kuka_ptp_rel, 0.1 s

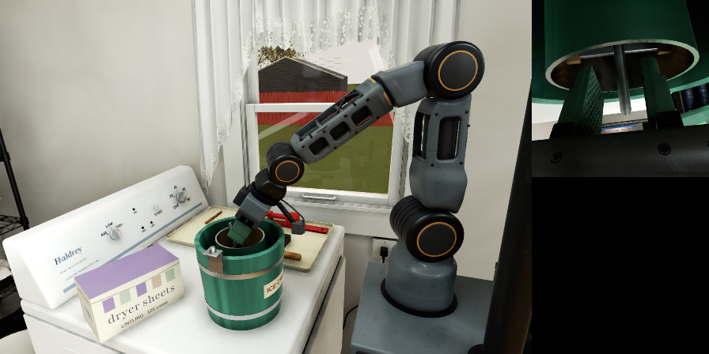R joints -21 -8 132 -15 23 24, 453 125 191, 53 11 -84, -16 99 2, 35. Torso joints 548. Base. Camera 138 698 525, 38 -87 -31, -92 -39 -4

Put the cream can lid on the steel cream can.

GRIP(46.2)
